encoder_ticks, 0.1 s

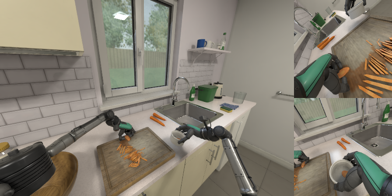R joints 31 15 8 88 52 -73 20, 607 -206 87, 9 76 -64, 99 -12 0, 78, tips 15 1 124, 21 94 125, 4 94 125, -13 89 121, -28 91 108. L joints 78 19 -72 40 96 -59 -46, 668 107 24, 0 1 -100, -53 85 0, 17, tips 17 -23 106, 18 -66 107, 6 -43 74, -10 -40 66, -21 -39 59. Torso joints 304. Camera 125 -3 493, 95 -3 -32, -3 -100 0
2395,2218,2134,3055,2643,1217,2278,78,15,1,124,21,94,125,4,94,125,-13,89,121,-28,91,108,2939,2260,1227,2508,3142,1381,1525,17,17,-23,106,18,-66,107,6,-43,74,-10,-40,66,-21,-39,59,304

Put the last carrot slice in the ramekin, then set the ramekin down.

2395,2218,2134,3055,2643,1217,2278,63,17,43,119,20,69,124,4,82,124,-12,84,121,-28,91,108,2938,2261,1227,2508,3142,1381,1525,11,17,-27,106,18,-61,107,6,-43,74,-9,-40,65,-21,-39,59,304
